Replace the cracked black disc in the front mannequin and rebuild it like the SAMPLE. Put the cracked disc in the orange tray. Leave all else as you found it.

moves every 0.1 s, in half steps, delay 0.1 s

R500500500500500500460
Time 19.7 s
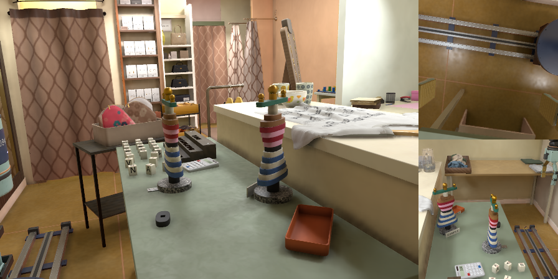C511 R379525396500600500469500595176e344340447

R503498507500502500460
R510496517500506500460
R523490536500514500460
R536486554500520500460
R547480573500526500460
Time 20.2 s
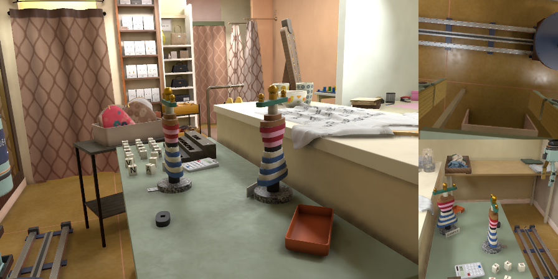C511 R382524401500600500476500597141e345339450

R554478583500530500460
R556478586502532499460
R557476588502532499460
R557478588504532498465
R559476587504534498500
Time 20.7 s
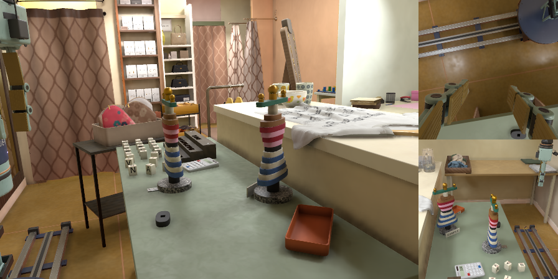C511 R397518423499600498505502600068e352333466

R558478586504534498500
R557478588504532498500
R558476590504532498500
R557476588504532498500
R557478588504532498500
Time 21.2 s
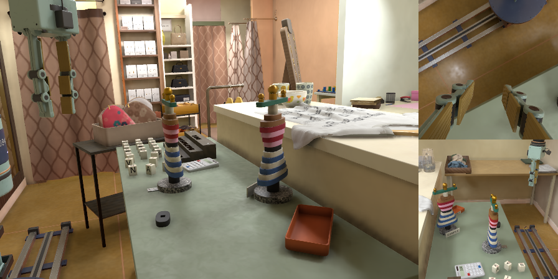C511 R412511447499600498536502593055e357329483

R557478588505532497500
R557476588505532497500
R559476587504534498500
R559478589504534498500
R559478589505532497500
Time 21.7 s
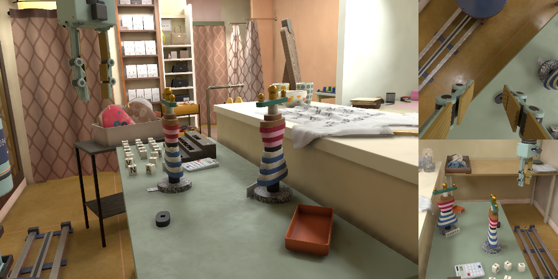C511 R428505471499600498563502577055e361327498

R557478588505532497500
R557478588504532498500
R559478587504532498500
R559478587504532498500
R559478587504532498500
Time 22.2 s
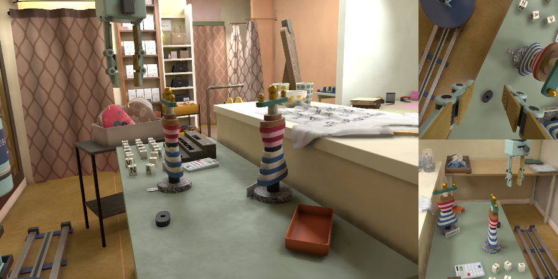C511 R443499494499600498584502555055e366326512

R558478590504534498500
R559478587505534496500
R559476587505532496500
R558476586504532498500
R558478586504532498500
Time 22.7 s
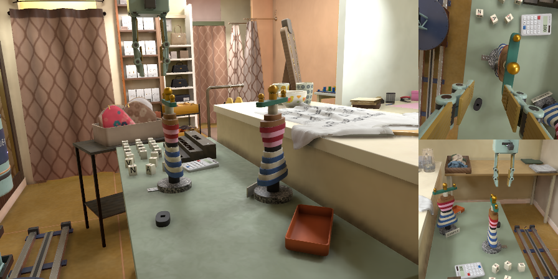C511 R458492518499600498596501526055e371328524

R551486576504530498500
R539496559504526498500
R527512538504520498500
R513522518504514498500
R504520505503508496500
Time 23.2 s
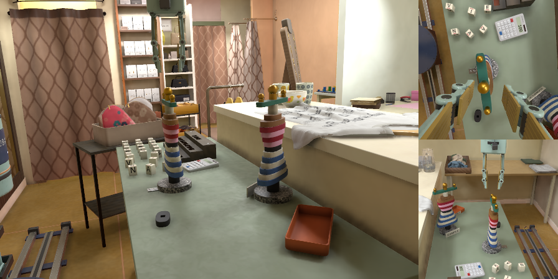C511 R469491534499600499600501502055e377332533

hold
hold
hold
R500502500
R495508494
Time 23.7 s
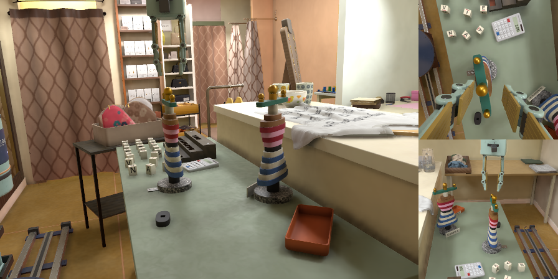C511 R469493535500600500600500500055e378333533

R490516487
R486536480
R485554478
R491564485
R497558493
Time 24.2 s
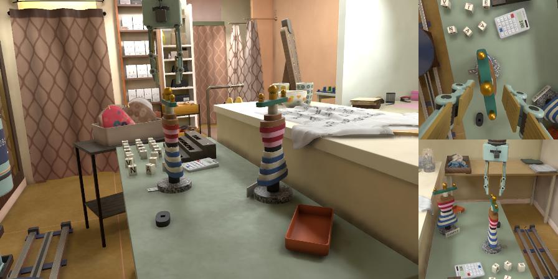C511 R466502530500600500600500500055e381334531

R500546500
R500530500
R498514501
hold
hold
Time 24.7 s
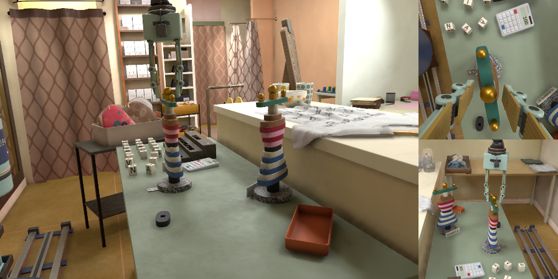C511 R466511530500600500600500500055e387339530

R500500500500500500465
R500500500
hold
hold
hold
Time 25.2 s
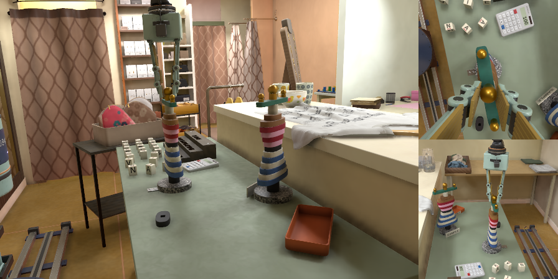C511 R466511530500600500600500500029e387339530

hold
R500500500500494500500
R500500500500466500500
R500500500500436500490
R500498500500420500500
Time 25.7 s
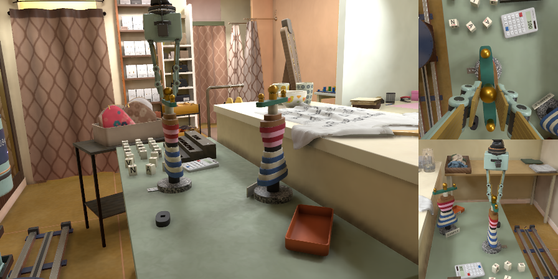C511 R466511530500600500599500516028e387339530

R500498500500418500500
R500498500500420500500
R500498500500420500500
R500498500500420500500
R500498500500420500500
